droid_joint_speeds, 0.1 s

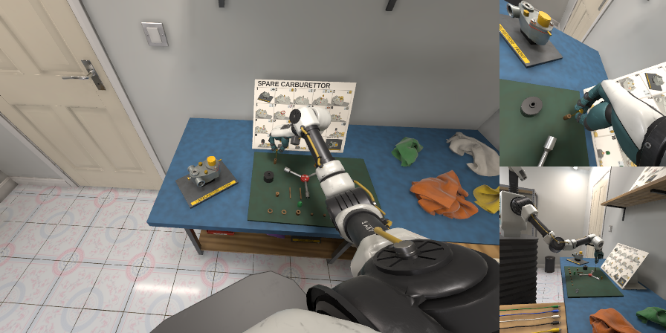R joints 29 31 75 52 -74 -39, 560 -401 94, 4 2 -100, 86 50 5, 2, tips 15 37 124, 24 53 126, 6 55 125, -10 41 61, -22 40 55. Torso joints 395. Base. Head -26 49. Camera 68 -39 694, 58 -28 -76, -43 -90 0

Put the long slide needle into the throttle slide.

[0.11, 0.04, 0.40, 0.02, -0.40, 0.24, 1.00, 0.000, 0.000, 0.000, 0.000, 0.000, 0.000, 0.000, 0.000, 0.000, 0.000, 0.000, 0.000, 0.000, 0.000, 0.000, 0.000, 0.000, 0.000, 0.00, 0.00, 0.00]
